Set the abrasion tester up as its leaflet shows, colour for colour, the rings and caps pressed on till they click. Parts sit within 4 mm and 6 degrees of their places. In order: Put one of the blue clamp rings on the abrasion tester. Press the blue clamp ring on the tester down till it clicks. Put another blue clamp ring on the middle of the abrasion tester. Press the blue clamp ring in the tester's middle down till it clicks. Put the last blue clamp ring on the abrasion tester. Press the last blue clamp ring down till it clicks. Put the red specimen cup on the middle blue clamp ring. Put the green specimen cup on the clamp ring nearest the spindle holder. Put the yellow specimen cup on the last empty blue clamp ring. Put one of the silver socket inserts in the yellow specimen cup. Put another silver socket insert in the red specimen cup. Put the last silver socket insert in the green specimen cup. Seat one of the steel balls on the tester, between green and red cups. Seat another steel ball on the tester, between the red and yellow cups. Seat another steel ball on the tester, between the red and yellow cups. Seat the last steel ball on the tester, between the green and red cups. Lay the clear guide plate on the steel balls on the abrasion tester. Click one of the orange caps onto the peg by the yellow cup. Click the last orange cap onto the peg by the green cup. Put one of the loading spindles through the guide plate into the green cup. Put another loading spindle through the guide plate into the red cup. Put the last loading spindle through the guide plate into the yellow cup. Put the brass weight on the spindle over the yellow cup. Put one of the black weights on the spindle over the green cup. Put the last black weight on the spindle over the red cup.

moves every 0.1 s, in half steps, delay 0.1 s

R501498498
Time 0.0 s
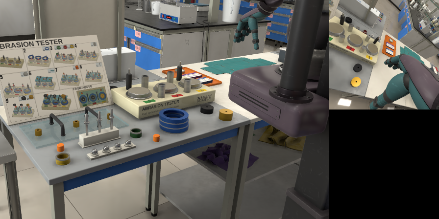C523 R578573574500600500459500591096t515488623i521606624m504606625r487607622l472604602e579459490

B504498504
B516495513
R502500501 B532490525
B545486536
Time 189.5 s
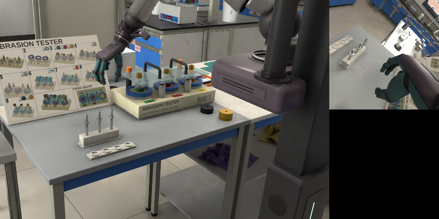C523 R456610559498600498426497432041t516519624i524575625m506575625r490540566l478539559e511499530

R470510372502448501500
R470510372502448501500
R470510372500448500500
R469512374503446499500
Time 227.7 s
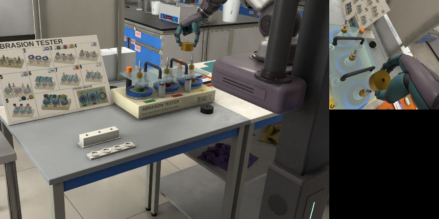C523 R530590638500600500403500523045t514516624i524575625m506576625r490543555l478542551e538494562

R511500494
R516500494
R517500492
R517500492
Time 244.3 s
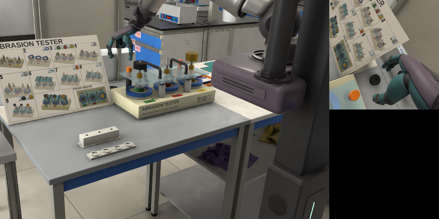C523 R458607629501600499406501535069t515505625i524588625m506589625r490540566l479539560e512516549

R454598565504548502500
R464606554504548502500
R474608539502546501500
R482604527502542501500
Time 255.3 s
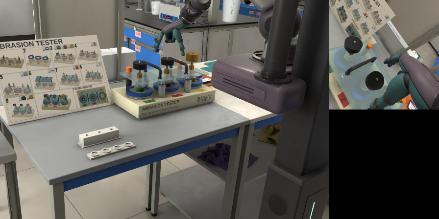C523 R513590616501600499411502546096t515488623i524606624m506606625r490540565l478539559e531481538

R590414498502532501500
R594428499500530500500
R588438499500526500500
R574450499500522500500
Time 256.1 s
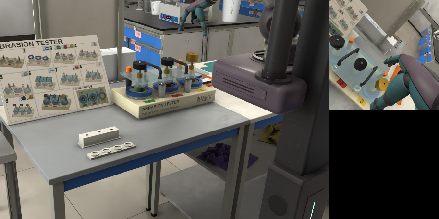C523 R534571615500600500426500567096t515488623i524606624m506606625r490541566l478539559e541470529

hold
hold
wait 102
R480508491500494500500t500514502i500489501m500492500
R456518481500486500500t500517502i500485501m500488500
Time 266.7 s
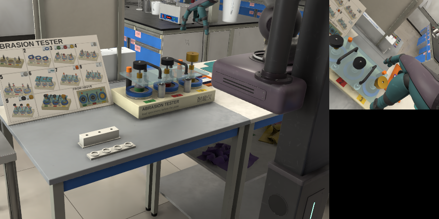C523 R535571615500600499427501568096t515488623i524605624m506606625r490541566l478539559e541470529

R426530470500476500500i500487500m500488500
R407538462502468501500t500505500i500496500m500490500
R395544457502464501500t500502500i500498500m500495500
R387548454502462501500t500503500i500498500m500500499
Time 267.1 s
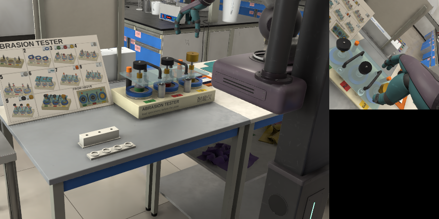C523 R524575611500600500419501558072t515504624i524591625m506591625r490541566l478539559e538472528

R383550454500460500500t500508500i500495500m500499500r500500499l501500499
R381550453499460502500t500502500i500499500m500498500r500499500l501500500
R383550454499460502500t500498500i500501500m500498500
R387548454499462502500r500500501l500500501
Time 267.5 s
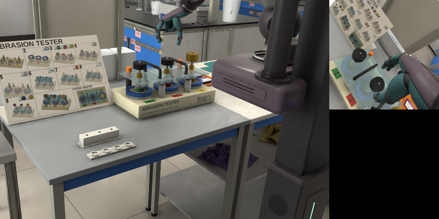C523 R505583605501600500408501540065t515508625i524587625m506589625r490540566l479539559e532476529

R395544457501464503500
R406540461501468503500e455538503
R422532469501472503500
R438526473500478500500
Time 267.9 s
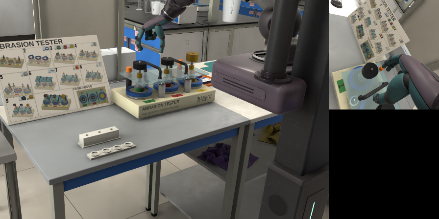C523 R489590598500600500402500522068t515505625i524589625m506589625r490540566l479539560e525482530

R460516483500486500500
hold
hold
hold
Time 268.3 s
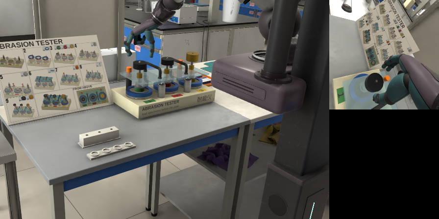C523 R482593596500600500401500514068t515505625i524589625m506589625r490540566l479539560e523484530

hold
R503516497t500504500i500495500m500495500
R503532497
R506544496499500502500t500504500i500495500m500495500
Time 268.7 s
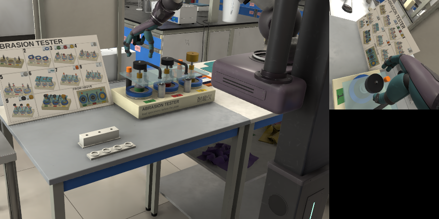C523 R482594596500600500401500514064t515507625i524586625m506586625r490540566l479539560e523484530

R505546498t500504500i500495500m500495500
R504538500t500504500i500495500m500495500
R504528500t500504500i500495500m500495500
R503516499t500504500i500495500m500495500
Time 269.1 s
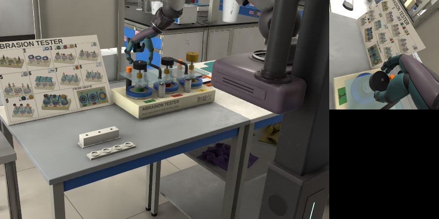C523 R482601595500600500401500514052t515512625i524579625m506579625r490540566l479539560e521488533

Rt500504500i500495500m500495500
Rt500499500i500495500m500495500
Rt500501500i500499500m501500500
Rt501510499i499497499m500498499r500500498l500500499
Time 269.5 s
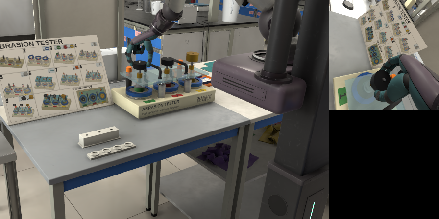C523 R482602595499600500401499514049t515512625i524575625m506575625r490540566l479539560e520489534

Rt501519498i499495499m500495499r500500497l500500497
Rt501522497i499491499m499491498
Rr500500497l501500497
Rt501521496i499488498m500488497r500500497
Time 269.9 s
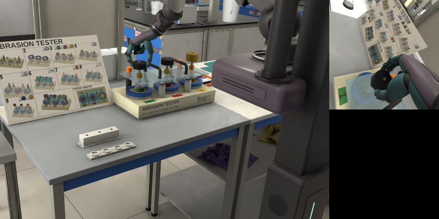C523 R482602595499600500401500514045t515515625i524576626m506576625r490540563l479539557e520489534

Rl501501498
Rr500500497l500500498
Rl500500498
hold
R503496499t502521496r500501497l500501498
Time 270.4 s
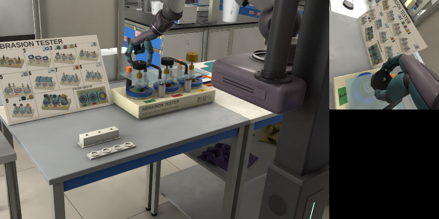C523 R482602595499600500401499514045t515515624i524575625m506576625r491540559l479540554e520489534

R504496502
hold
R505496504r499501499l500501499
R503498503
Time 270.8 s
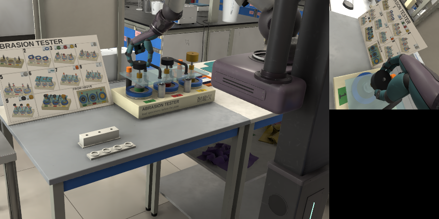C523 R482602595499600500401500514045t515515624i524575625m506576625r491541557l479541552e520489534

R503500503
Rr500501499
hold
hold
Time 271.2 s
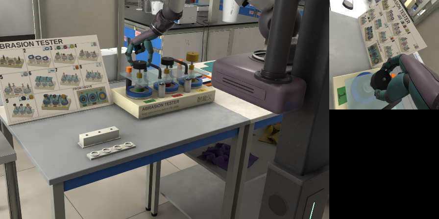C523 R482602596499600500401499514045t515515624i524575625m506576625r490542556l478542551e520489534

R507500499
R508500497
hold
R507500499
hold
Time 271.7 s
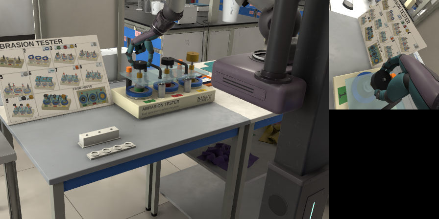C523 R482603596499600500401499514045t515515624i524575625m506576625r490542556l478542551e520489534

hold
hold
hold
hold
